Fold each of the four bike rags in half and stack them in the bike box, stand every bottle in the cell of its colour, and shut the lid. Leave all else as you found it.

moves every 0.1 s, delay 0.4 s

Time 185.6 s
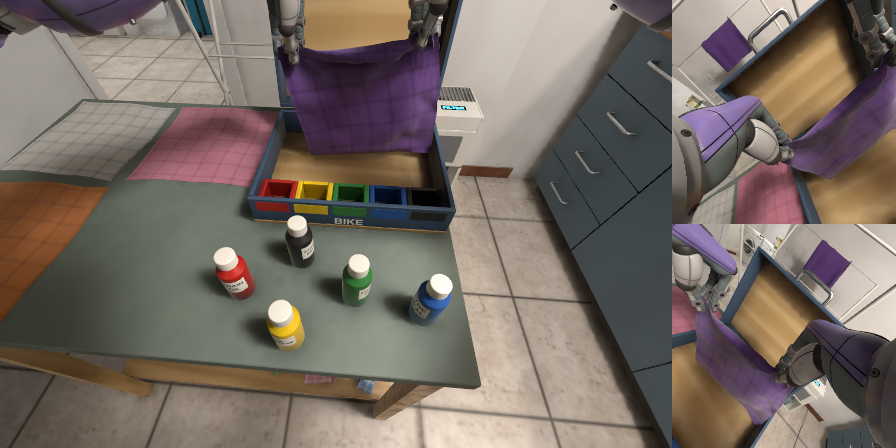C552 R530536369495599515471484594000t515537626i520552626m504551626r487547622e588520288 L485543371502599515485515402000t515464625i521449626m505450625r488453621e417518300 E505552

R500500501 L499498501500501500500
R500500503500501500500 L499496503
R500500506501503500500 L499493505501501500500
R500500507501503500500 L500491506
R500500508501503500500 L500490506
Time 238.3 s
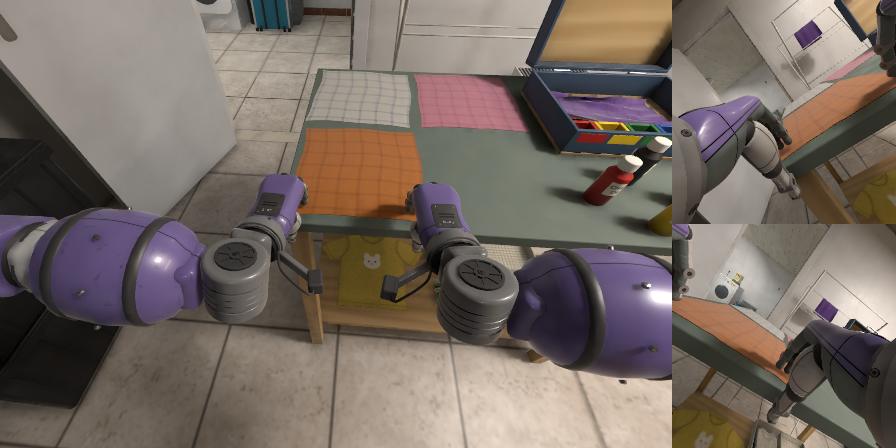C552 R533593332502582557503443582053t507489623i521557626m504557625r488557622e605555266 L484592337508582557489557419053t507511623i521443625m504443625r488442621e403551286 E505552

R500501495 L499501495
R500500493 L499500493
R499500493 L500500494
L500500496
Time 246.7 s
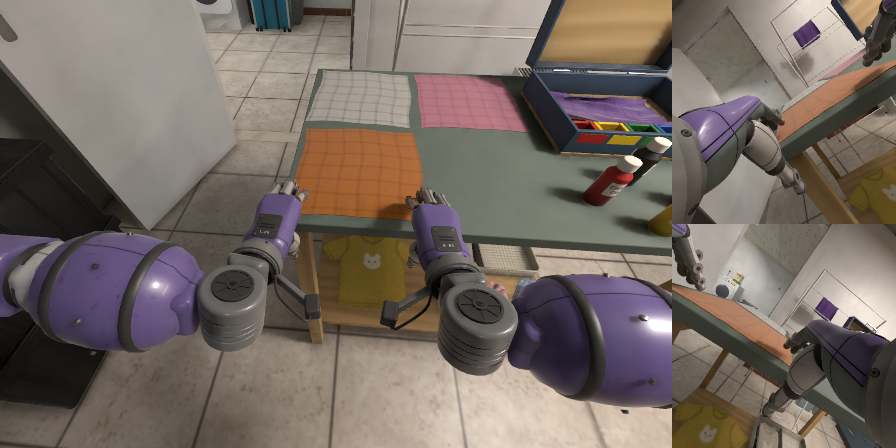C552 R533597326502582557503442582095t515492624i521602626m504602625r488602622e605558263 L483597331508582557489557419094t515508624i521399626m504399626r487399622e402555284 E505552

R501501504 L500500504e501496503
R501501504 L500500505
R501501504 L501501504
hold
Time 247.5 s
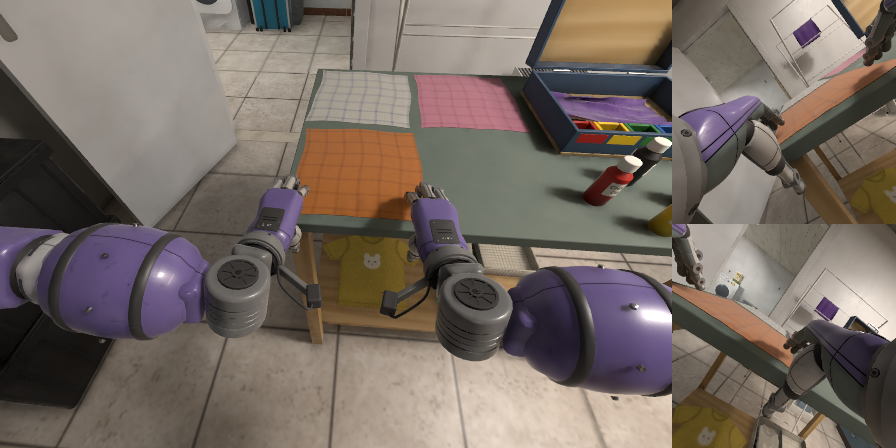C552 R534598330502582558503442582094t515492624i521601625m504602625r488602622e605558264 L483598334508582557489557419094t515508624i521399626m504399626r487399622e403554285 E505552

R500508500 L500508500
R500507500 L500507499
R500504500 L500504500
hold
R500502500 L500502500
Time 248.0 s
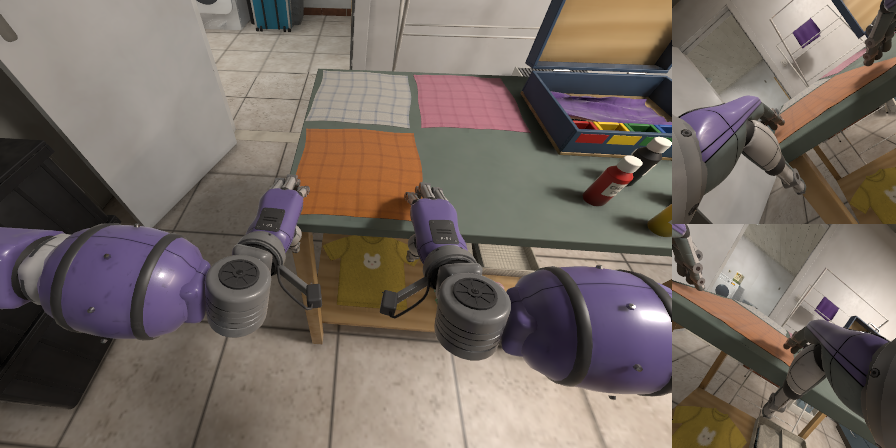C552 R534599330502582557503442582094t515492624i521601625m504602625r488602622e604558264 L483599334508582557489557419094t515508624i521399626m504399626r487399622e403554285 E505552

R500502498 L500501498
R500501496 L500501496
R500500496 L499501496
R500500496m500499500 L499500496
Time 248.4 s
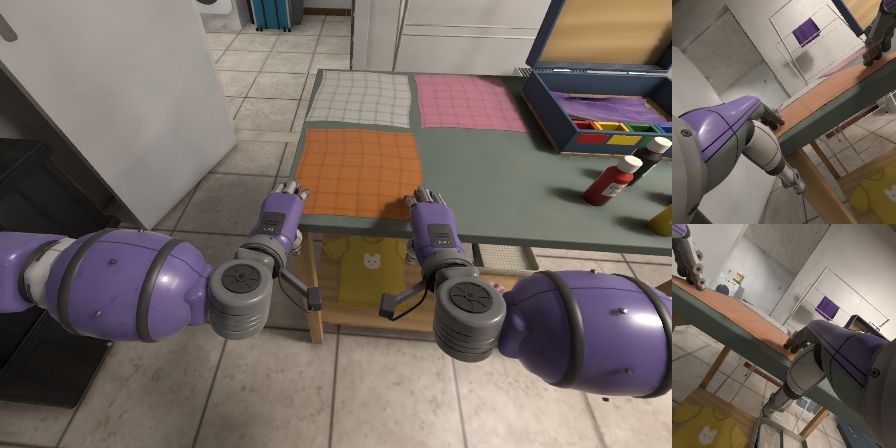C552 R534600330502582558503442582094t515492624i521601625m504602625r488602622e604559263 L483600334508582557489557419094t515508624i521399626m504399626r487399622e403555284 E505552

R499500496 L500500496
R499500495 L500500495
R499500495 L500500495
R500500496e500498502 L499500496
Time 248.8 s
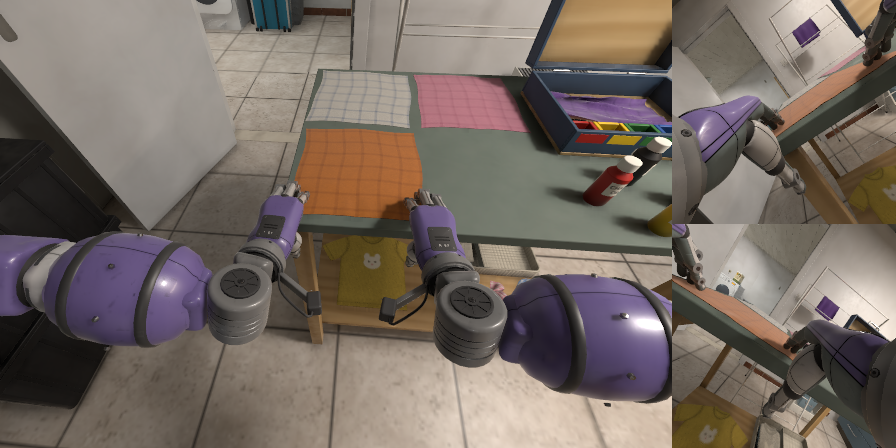C552 R534601328502582558503442582095t515492624i521602625m504602625r488602622e604559263 L483601333508582557489557419095t515508624i521398626m504398625r487399622e403556284 E505552

R500500496 L499500496
R500500496 L500501496
R500501496 L500501496
R499500496 L500500495
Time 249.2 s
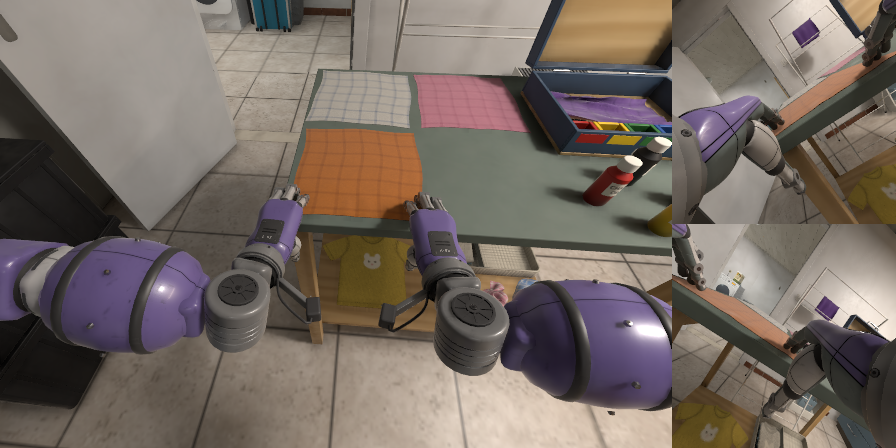C552 R533601326502582558503442582095t515492624i521602625m504602625r488602622e604560262 L483601331508582557489557419095t515508624i521398626m504398625r487399622e403556283 E505552

R499500495 L499500495i500501500
R499500496 L500500496e500498501
R500500498
hold
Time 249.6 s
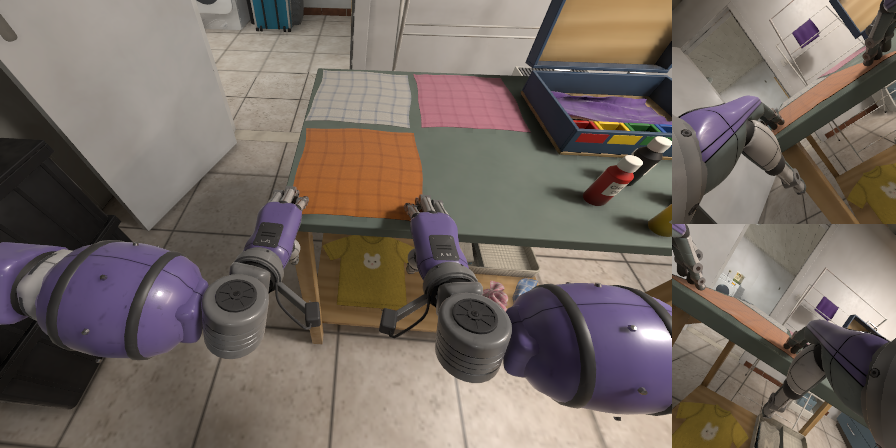C552 R533601325502582558503442582095t515492624i521602625m504602625r488602622e605559262 L483600329508582557489557419095t515508624i521398625m504398625r487399622e403557283 E505552

hold
R500494501497500500500 L500494502497500500500
R500488503494500500500 L500487503494500501500
R501486504491500500500 L500486504491500501500
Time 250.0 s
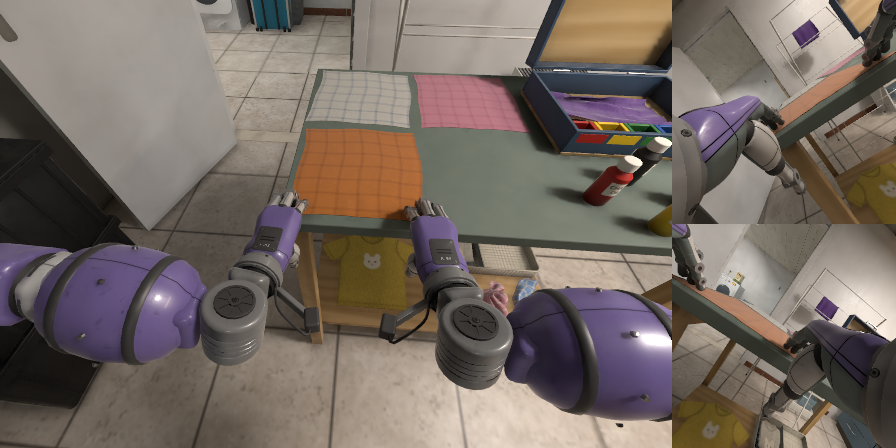C552 R533601323502582558503442582095t515492624i521602625m504602625r488602622e605560262 L483601328508582557489557419094t515508624i521399625m504398625r487399622e403556283 E505552

R501488504489500500500 L500489504489500502500
R501490504487500500500 L500491504487500502500
R500491504485500501500 L500490504485500502500e500480509
R500491504484500501500 L500491503485500502500e501479509
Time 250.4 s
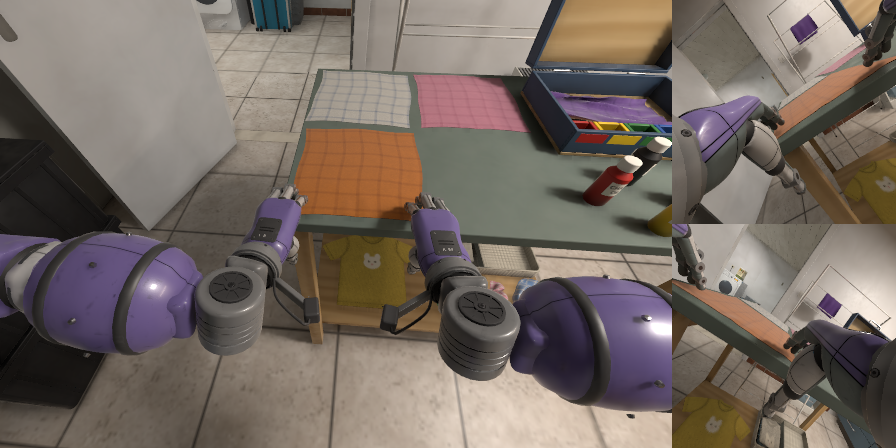C552 R533598324502585553503447585094t515492624i521601625m504601625r488602622e605558263 L483597328507585552488552416094t515508624i521399625m504399626r487399622e402554284 E505552

R500492503484500500500 L501492503485500502500
R500494503485500500500 L501494503485500502500
R500494503485500501500e497485510 L500494504485500502500
R500495503486500501500e497485510 L500495503486500502500
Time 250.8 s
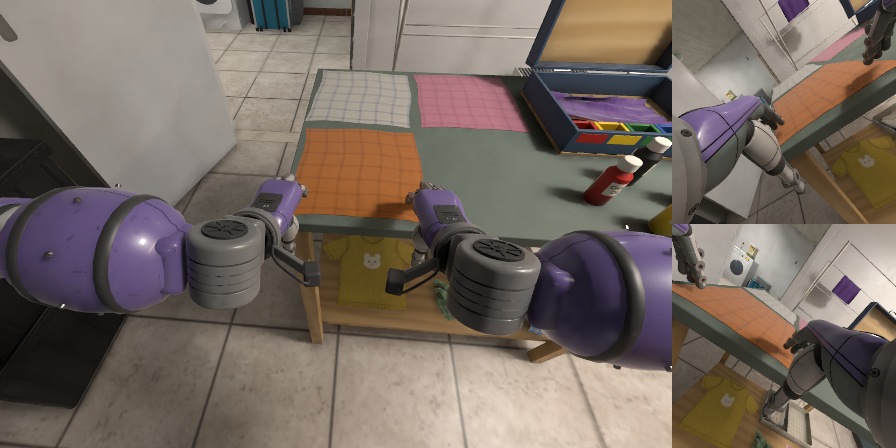C552 R533594325501594534503466594094t515492624i521601625m504601625r488602622e606552266 L483594329505594534487534407094t515508624i521399625m504399626r487399622e402547287 E505552

R500496503488500500500 L501495502488500502500
R500497502491500500500 L501497502491500501500
R500497501494500501500 L500497502494500500500
L500499500
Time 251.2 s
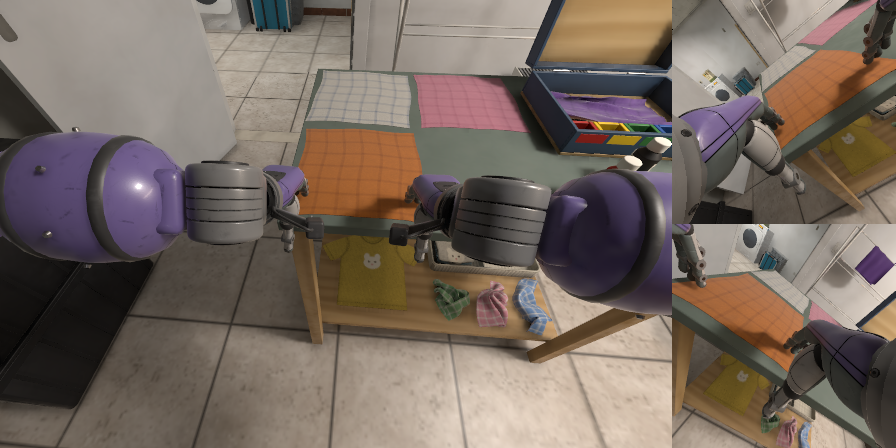C552 R533591325500599512503488599094t515492624i521601625m504601625r488602622e605546270 L483591330502599513486513402094t515508624i521399625m504399626r487399622e403541290 E505552

R500499500499500500500 L500500500499500500500
hold
hold
R500505500 L500503500
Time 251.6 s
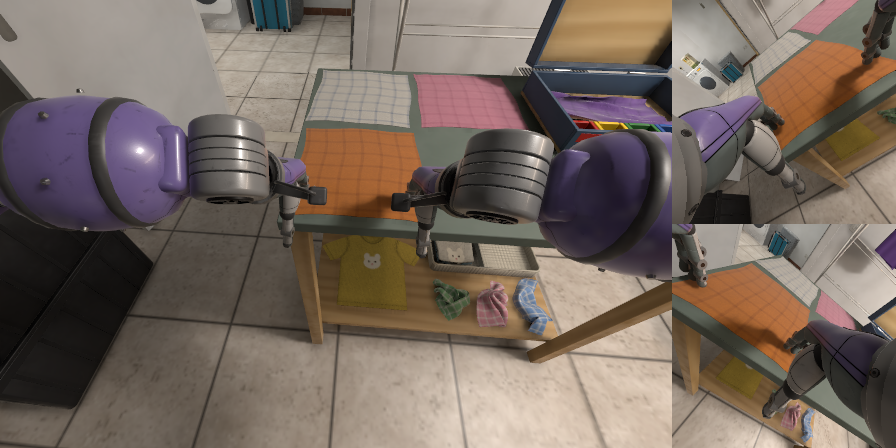C552 R533590326500600500503500600094t515492624i521601625m504601625r488602622e604542273 L483590330501600500486500401094t515508624i521399625m504399626r487399622e404538292 E505552

R500508500 L500507500
R500507500 L500507500
L500504500
R500502500
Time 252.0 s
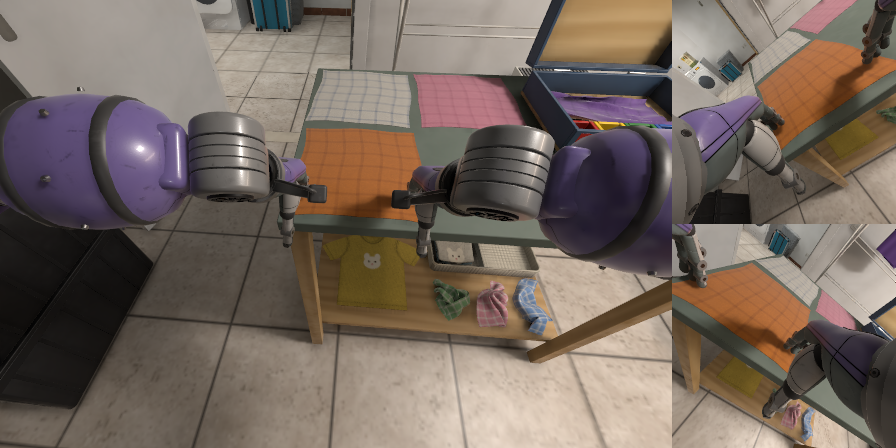C552 R533590326500600500503500600094t515492624i521601625m504601625r488602622e604542273 L483590330501600500486500401094t515508624i521399625m504399626r487399622e404538292 E505552

R500502500 L500502499
hold
L500501500
hold
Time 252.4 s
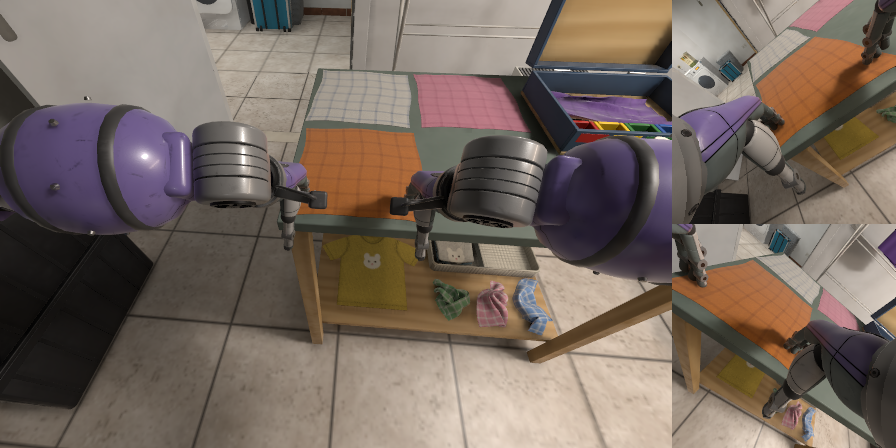C552 R533592326500600500503500600094t515492624i521601625m504601625r488602622e604543273 L483592330501600500486500401094t515508624i521399625m504399626r487399622e404539291 E505552

Rm500500501
Rt500502500i500497500m500496501r500497500 Lt500498500i500503500m500503500r500502500
Rt500508500i500491500m500491500r500492500 Lt500492500i500509500m500508500r500507500
Rt500512500i500488500m500488500r500488500 Lt500489500i500512500m500512500r500511500
Rt500511500i500489500m500488500r500488500 Lt500489500i500511500m500512500r500511500
Rt500511500i500490500m500487501r500489500 Lt500489500i500509500m500512500r500511500
Rt500505500i500495500m500488500r500495500 Lt500496500i500504500m500511500r500504500
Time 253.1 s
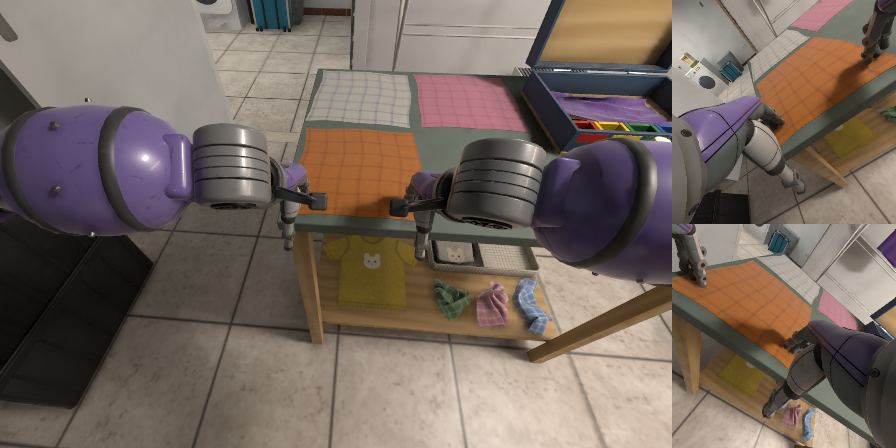C552 R533592326500600501503499600093t515493624i521600625m504601625r488602622e604543273 L483592330501600500486500401093t515507624i521400626m504399625r487399622e404539292 E505552

Rt500504500i500496500m500499500r500496500 Lt500496500i500504500m500505500r500504500
Rt500502500i500499500m500499500r500497500 Lt500497500m500505500
Rt500508500i500495500m500499500 Lt500498500i500501500m500501500r500505500
Rt500501500i500499500m500495500r499500500 Lt500493500i500504500m500503500r500505500
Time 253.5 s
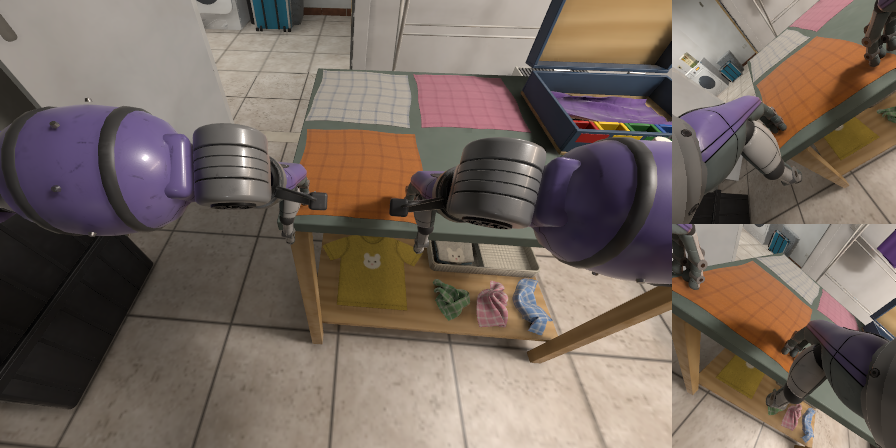C552 R533592326500600501503499600069t515506625i521586626m504593625r488587622e604543273 L483592330501600500486500401068t515494625i521413626m504409625r487412622e404539291 E505552

Rr500501500 Lt500499500i500501500m500504500r500500499
Lt500495500i500504500m500503500r500502500
Rm500495500 Lt500502500i500499500m500504500r500497500
Rm500495500 Lm500505500
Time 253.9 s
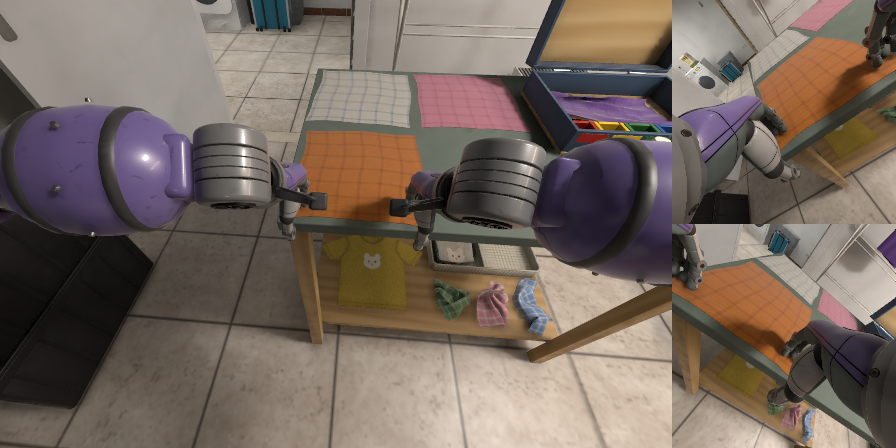C552 R533592326500600501503499600060t515511625i521583626m504590625r488583622e604543273 L483592330501600500486500401060t515490625i521416626m504413625r487416622e404539291 E505552

Lr500498500
Rm500495500 Lm500505500
Rt500505500i500497500m500499500r500496500 Lm500505500
Rt500500499i500501500m500497500r499500500 L500501499m500505500
R500501498t500502500i500499500m500499500r500498500 L500501498m500505500
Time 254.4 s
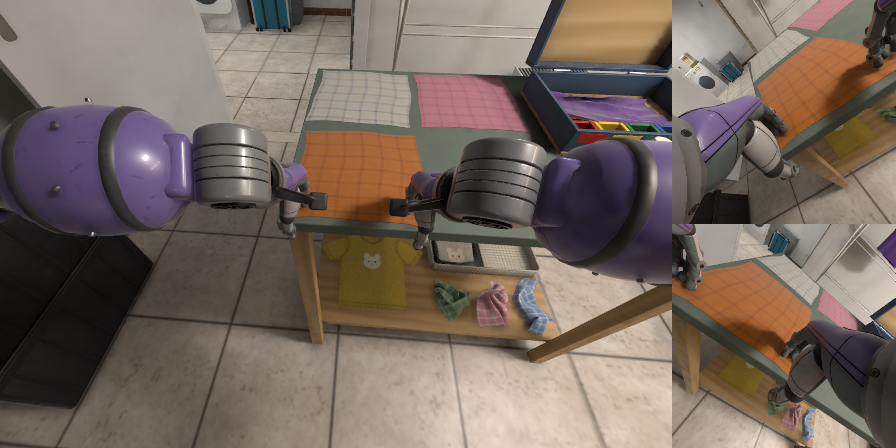C552 R533592326500600501503499600059t515511625i521582626m504588625r488583622e604543273 L483592330501600500486500401057t515488625i521418626m504414625r487417622e404539291 E505552

R500501496t500498500i500502500m500494500r500502500 L500501497
R500501495m500493500 L500501496m501505500
R500501496m500492500 L499501496
R499501496t500499500m500493500 L499501496
R499501496m500494500 L500501496
R499501496 L500501496
